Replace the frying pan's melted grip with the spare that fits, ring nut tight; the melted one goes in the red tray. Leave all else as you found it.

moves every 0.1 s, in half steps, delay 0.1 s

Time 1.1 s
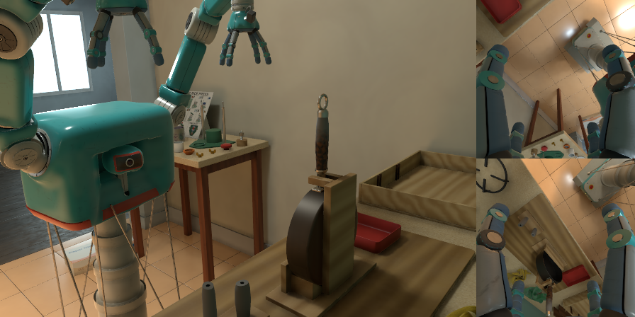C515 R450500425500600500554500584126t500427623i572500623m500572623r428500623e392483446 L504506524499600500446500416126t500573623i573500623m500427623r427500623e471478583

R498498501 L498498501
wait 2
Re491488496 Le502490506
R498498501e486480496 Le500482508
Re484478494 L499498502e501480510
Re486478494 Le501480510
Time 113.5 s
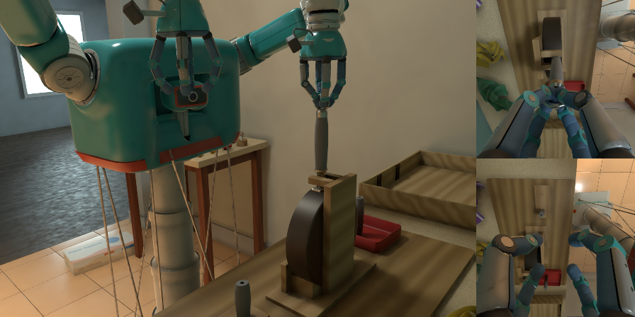C515 R478511407500600500497500600045t500471623i529500623m500529623r471500623e408446399 L539524439500600500400500510003t500506624i506500624m500490625r499500621e552477509

L497498503499584498500
L497498503499584498500
L498498501500578500500
L498498501500550500500
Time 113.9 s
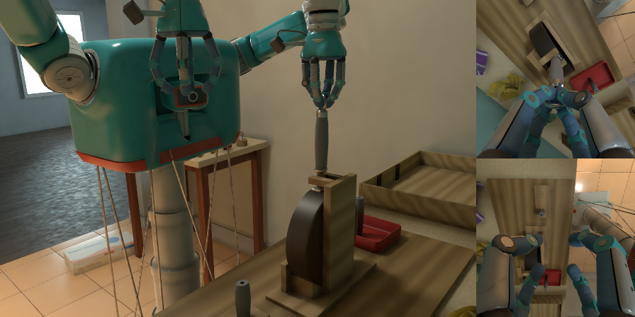C515 R478511407500600500497500600045t500471623i529500623m500529623r471500623e408446399 L539524439500600500424500565002t500506624i506500624m500490625r499500621e553480509

L496498501500522500500
hold
hold
hold
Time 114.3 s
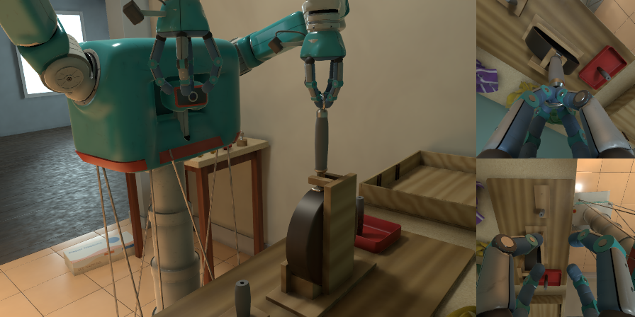C515 R478511407500600500497500600045t500471623i529500623m500529623r471500623e408446399 L539524439501600500439500579002t500506624i506500624m500490625r499500621e553480508

Lt500473479i464500466m500537468r530500471
L497496503t500485487i476500479m500525479r518500483
Lt500508498i504500496m500499494r490500499
Lt500527501i524500499m500478498r470500502
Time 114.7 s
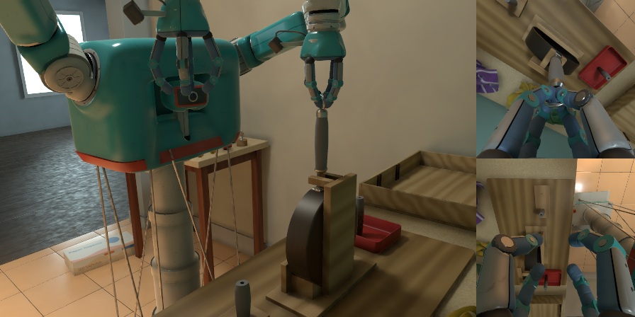C515 R478511407500600500497500600045t500471623i529500623m500529623r471500623e408446399 L539524439500600500439500579003t500506623i507500624m500490625r499500621e553480509

Lt500528501i529500500m500474499
Lt500526500i529500500m500474500r474500503
Lt500510499i514500500m500487500
L500498500t500502499i504500500m500497500
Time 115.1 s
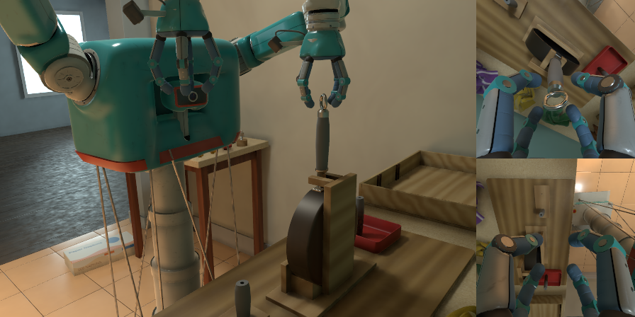C515 R478511407500600500497500600045t500471623i529500623m500529623r471500623e408446399 L539524439500600500440500580056t500535623i534500623m500466623r470500623e553480509

Lt500498500
L498494501
L499474502
L502454508
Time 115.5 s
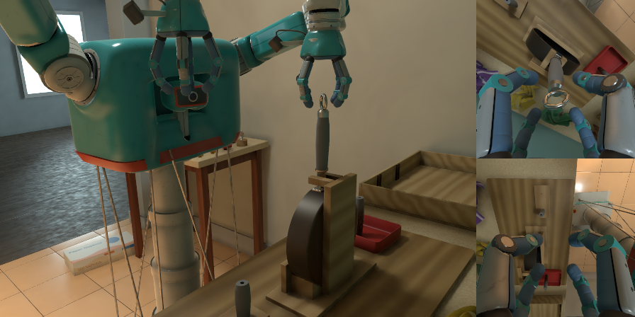C515 R478511407500600500497500600045t500471623i529500623m500529623r471500623e408446399 L539523439500600500440500580056t500535623i535500623m500465623r466500623e553480509

L513450530
L525456557
L535472579
L542488590
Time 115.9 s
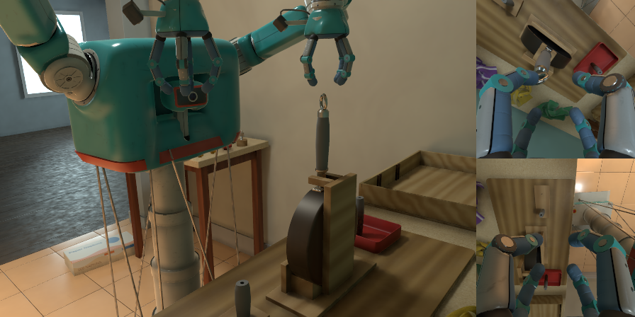C515 R478511407500600500497500600045t500471623i529500623m500529623r471500623e408446399 L543513447500600500440500580056t500534623i535500623m500465623r466500623e556476514

L543494594e549496590
L541494594
L541494594
L541494592
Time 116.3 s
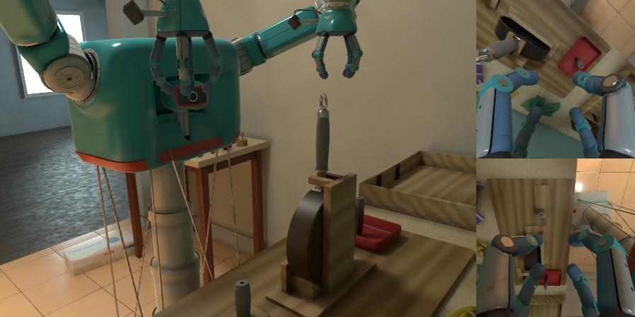C515 R478511407500600500497500600045t500471623i529500623m500529623r471500623e408446399 L553513468500600500440500580056t500534623i535500623m500465623r466500623e566475534

L543494592
L543494592
L540494590500500500500
L539494585e499500585
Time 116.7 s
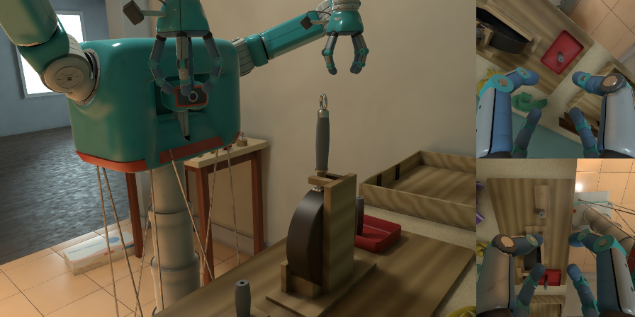C515 R478511407500600500497500600045t500471623i529500623m500529623r471500623e408446399 L562512488500600500440500580056t500534623i535500623m500465623r466500623e571477555

L529494566
L519494546
L511496524
hold
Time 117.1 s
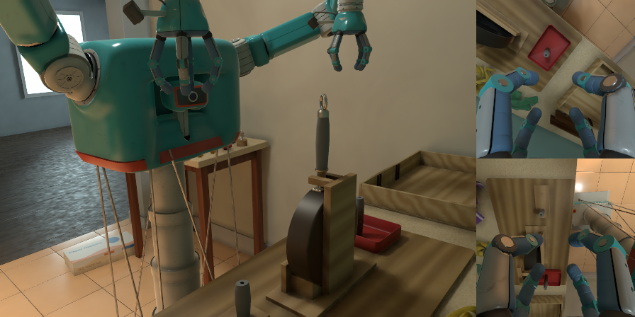C515 R478511407500600500497500600045t500471623i529500623m500529623r471500623e408446399 L568511501500600499440501580056t500534623i535500623m500465623r466500623e571477570

hold
hold
hold
hold
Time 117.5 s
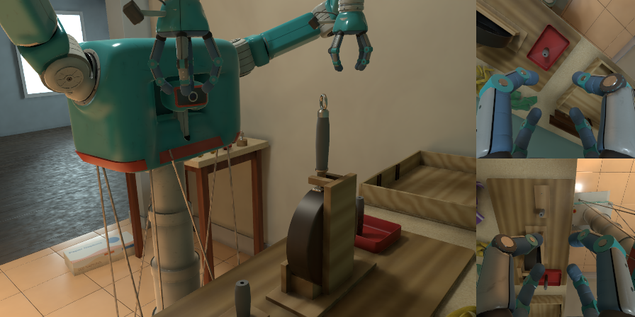C515 R478511407500600500497500600045t500471623i529500623m500529623r471500623e408446399 L568511502500600500440500580056t500534623i535500623m500465623r466500623e571477571

hold
hold
hold
hold
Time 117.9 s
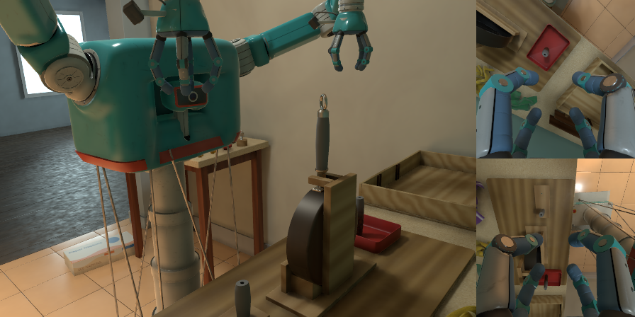C515 R478511407500600500497500600045t500471623i529500623m500529623r471500623e408446399 L568511501500600500440500580056t500534623i535500623m500465623r466500623e571477571

hold
hold
hold
hold
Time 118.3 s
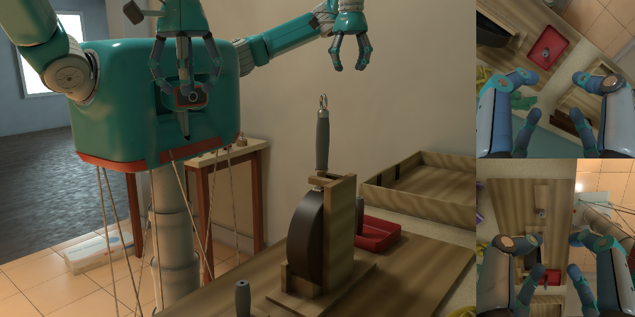C515 R478511407500600500497500600045t500471623i529500623m500529623r471500623e408446399 L568511501500600500440500580056t500534623i535500623m500465623r466500623e571477571

done
